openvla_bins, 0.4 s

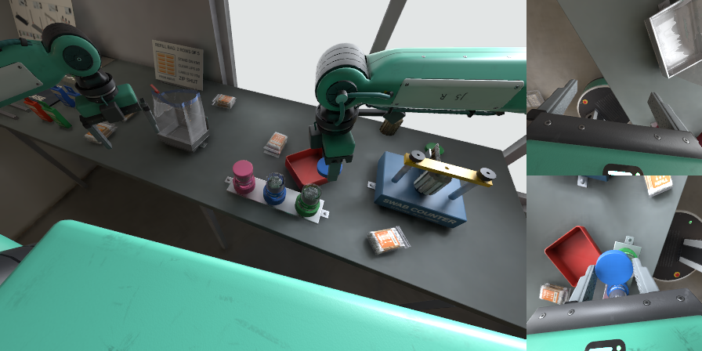R 152 -24 469, 18 57 80, 0 81 -58, 54. L -347 -106 543, 0 58 81, 87 -40 29, 110. Base. Camera 538, 0 -58 -81

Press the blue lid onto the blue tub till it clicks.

59 131 150 127 134 123 112 128 128 128 128 128 128 255 128 128 128
